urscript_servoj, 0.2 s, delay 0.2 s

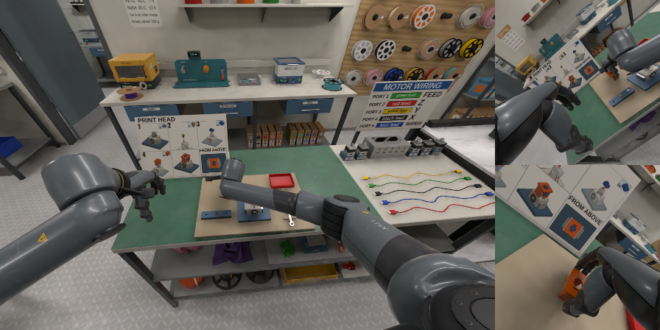R joints 51 26 -65 69 23 -60 73, 701 -70 48, 1 2 -100, 99 -14 1, 60, tips 17 8 124, 27 84 125, 6 85 125, -13 42 58. L joints 27 63 -30 141 43 -87 57, 488 157 264, 0 0 -100, -99 16 0, 68, tips 17 -5 124, 27 -89 125, 6 -89 124, -13 -40 67. Torso joints 757. Camera 132 -18 668, 73 -17 -66, -22 -98 0
servoj([0.8954, 0.4472, -1.1318, 1.2040, 0.3972, -1.0513, 1.2701]) # right
rq_move(97) # right
set_thumb([0.017, 0.008, 0.124]) # right
set_index([0.027, 0.084, 0.125]) # right
set_middle([0.006, 0.085, 0.125]) # right
set_ring([-0.013, 0.042, 0.058]) # right
servoj([0.4769, 1.0934, -0.5221, 2.4664, 0.7419, -1.5136, 0.9914]) # left
rq_move(76) # left
set_thumb([0.017, -0.005, 0.124]) # left
set_index([0.027, -0.089, 0.125]) # left
set_middle([0.006, -0.089, 0.124]) # left
set_ring([-0.013, -0.040, 0.067]) # left
set_torso([0.757])

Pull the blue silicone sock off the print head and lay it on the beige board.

servoj([0.9119, 0.4696, -1.1387, 1.2379, 0.4186, -1.0714, 1.2753]) # right
rq_move(76) # right
set_thumb([0.017, 0.005, 0.124]) # right
set_index([0.028, 0.088, 0.125]) # right
set_middle([0.006, 0.088, 0.125]) # right
set_ring([-0.013, 0.041, 0.065]) # right
servoj([0.4757, 1.0933, -0.5236, 2.4668, 0.7393, -1.5125, 0.9919]) # left
rq_move(74) # left
set_thumb([0.017, -0.004, 0.123]) # left
set_middle([0.006, -0.089, 0.125]) # left
